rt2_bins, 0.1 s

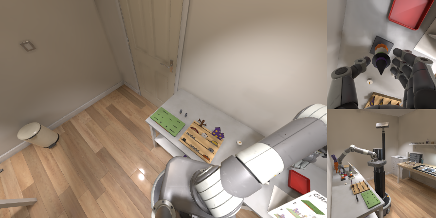R 397 -580 144, 0 0 -100, -100 10 0, 61, tips 0 -43 176, 30 39 178, 0 41 178, -30 39 178. Base. Camera 10 174 961, 56 14 -81, 25 -97 0

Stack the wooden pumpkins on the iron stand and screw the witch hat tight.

0 128 128 128 128 128 172 155 128 128 128 128 128 128 128 128 128 128 128 128 128 128 128
